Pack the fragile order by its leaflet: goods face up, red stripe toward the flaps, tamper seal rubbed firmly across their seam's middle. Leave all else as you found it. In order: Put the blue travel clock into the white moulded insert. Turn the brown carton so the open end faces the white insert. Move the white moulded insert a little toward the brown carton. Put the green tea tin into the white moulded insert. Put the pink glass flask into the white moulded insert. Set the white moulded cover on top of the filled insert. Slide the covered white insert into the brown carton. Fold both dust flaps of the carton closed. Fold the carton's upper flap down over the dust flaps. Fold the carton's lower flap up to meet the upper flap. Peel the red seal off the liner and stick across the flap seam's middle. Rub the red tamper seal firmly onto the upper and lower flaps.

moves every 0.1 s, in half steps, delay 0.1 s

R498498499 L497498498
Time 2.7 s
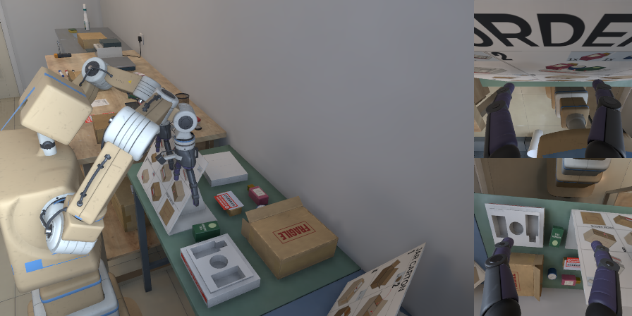C530 R470658472500600500448500585126t500426646i500574647e449586418 L440673544500600500552500415126t500575646i500426647e384597553

L484478491
L465448480e468468487
L450426471e450452479
L444422466
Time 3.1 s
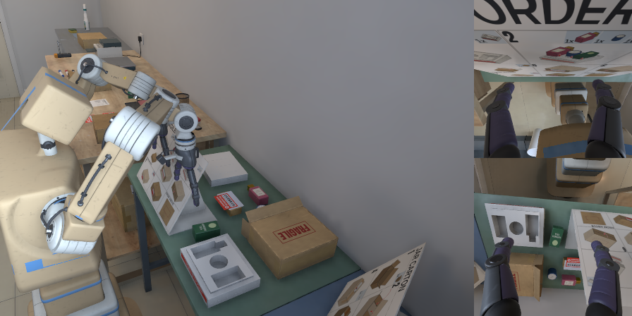C530 R470658472500600500448500585126t500426646i500574647e449586418 L436667541500600500552500415126t500575646i500426647e381593552

L457440474
L477470487
hold
hold
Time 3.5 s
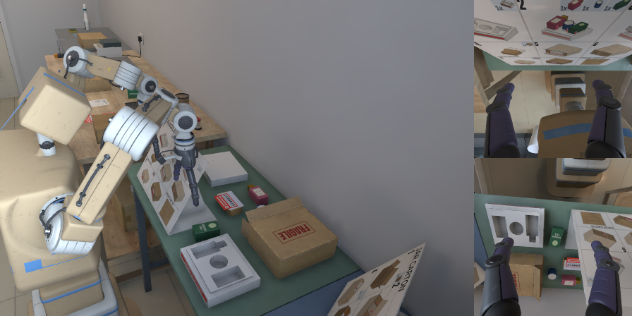C530 R470658472500600500448500585126t500426646i500574647e449586418 L429657537500600500552500415126t500575646i500426647e372587549

L498498499
hold
R497496498 L498496499
R497486498e515500506 L498486499e504492498
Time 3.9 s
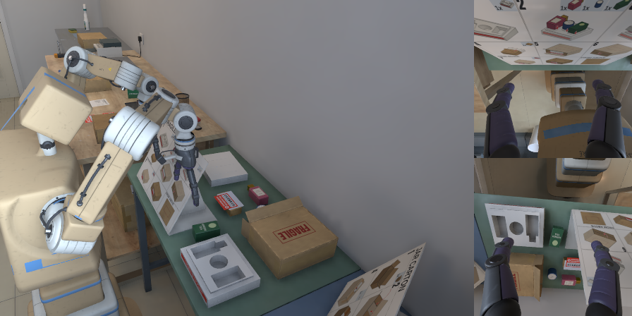C530 R470658472500600500448500585126t500426646i500574647e449586418 L429657537500600500552500415126t500575646i500426647e373587549

R496468500e529494510 L497470498e503474499
R496452500e530482512 L497452498e504460498
R497444498e514468512 L497444501e504456493
R498442499e499458511 L497442501e503454490
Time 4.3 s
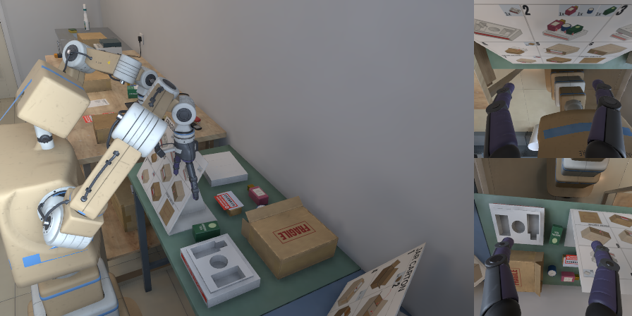C530 R470651472500600500448500585126t500426646i500574647e453584419 L429650537500600500552500415126t500575646i500426647e372582548

R498450499e494456510 L497450498e504458493
R497458501e501460507 L498460499e507460499
R497478501e507474504 L498478499e509474508
hold
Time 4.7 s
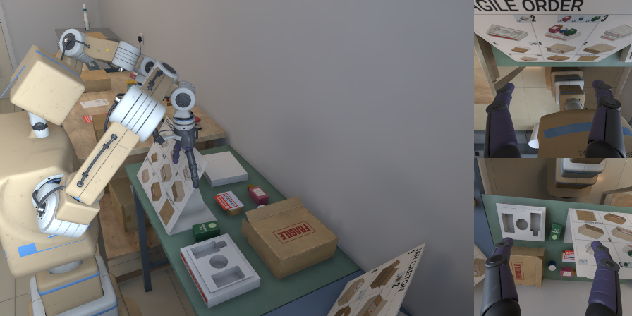C530 R470641472500600500448500585126t500426646i500574647e453575420 L429641537500600500552500415126t500575646i500426647e373572547

hold
hold
R497496498
hold
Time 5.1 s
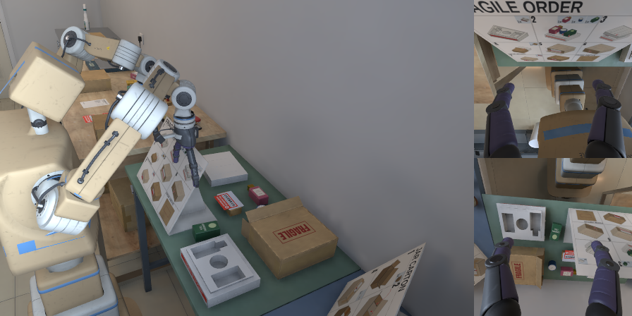C530 R470641472500600500448500585126t500426646i500574647e454573420 L429641537500600500552500415126t500575646i500426647e373571548

B503497503
B510488509
B521477518
B530467526
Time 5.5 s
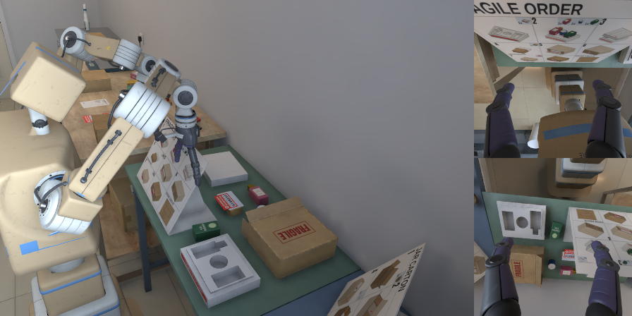C530 R473641473500600500447500585126t500426646i500574647e456573420 L431641537500600500553500415126t500575646i500426647e375571547

L508500495 B536460531
B540455535
B540457534
B537460532
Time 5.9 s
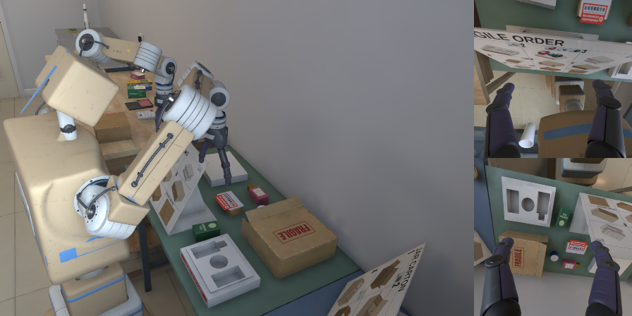C530 R494641476500600500439500579126t500426646i500574647e479574422 L446641536500600500561500421126t500575646i500426647e388571542

B529469525
B520478517
B510489508
hold
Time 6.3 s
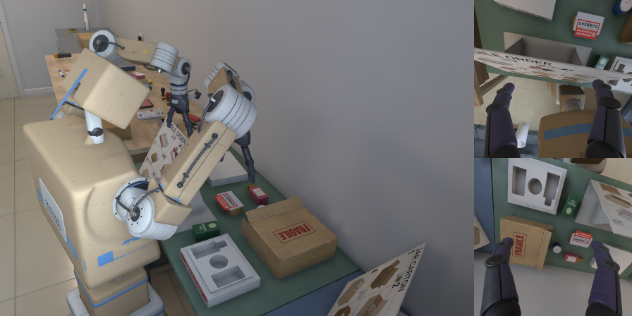C530 R508641480500600500434500575126t500426646i500574647e499573425 L457641537499600500566500425126t500575646i500426647e398571539

hold
hold
hold
hold
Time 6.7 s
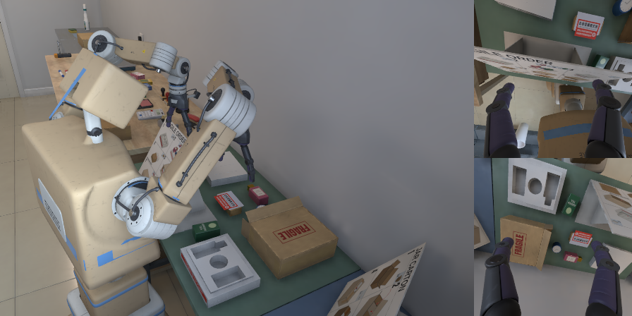C530 R508641480500600500434500575126t500426646i500574647e501573425 L456641537500600500566500425126t500575646i500426647e399571538

hold
hold
R504512508503490500500t500505500i500494500e502504507
R515528520504476501500t500512500i500488500e508510512
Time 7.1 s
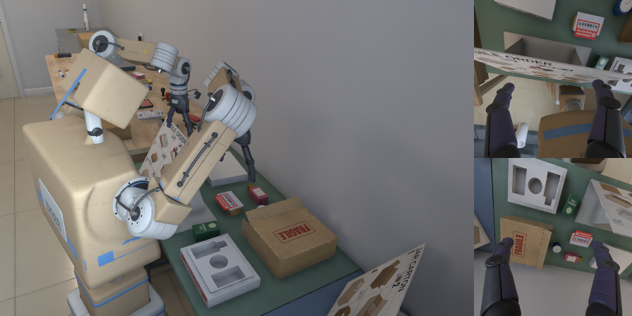C530 R508641480500600500434500575126t500426646i500574647e501573425 L456641537500600500566500425126t500575646i500426647e399571538

R527548533506462502500e522524521
R534560541507452501500t500510499i500490499
R538570545510446500500t500507500i500489500
R537570546510446500500t500506500i500489500
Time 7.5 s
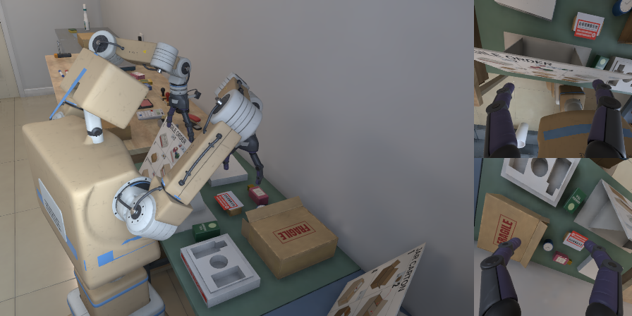C530 R514652487498600503415497553104t500439646i500560647e504577429 L457641537500600500566500425126t500575646i500426647e399571538

R537568546510448500500t500505500i500488500
R539570547511446499500t500506500i500490500
R539570547513444497500t500507500i500495500
R540570546513444497500t500508500i500496500
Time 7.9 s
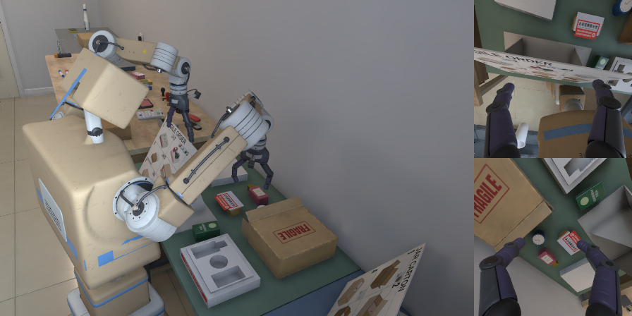C530 R522667497495600508402493518084t500446646i500547647e509586436 L456641537500600500566500425126t500575646i500426647e399571538

R539570547514446496500t500508500e518562541
R539570547514446496500t500504500i500486499e519574544
R539568547514446496500t500500499i500499500e513582547
R537570546514448496500t500501500e502582551
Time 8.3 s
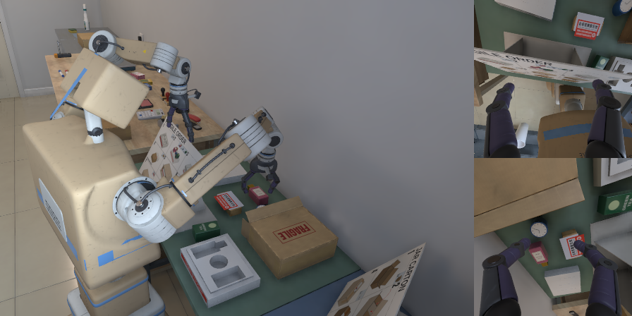C530 R531681507492599514402495480069t500454646i500540646e512598444 L456641537500600500566500425126t500575646i500426647e399571538

R531568538512456495500e496580546
R521562528509466495500e494568536
R511538515507482495500e495546522
Re498520509
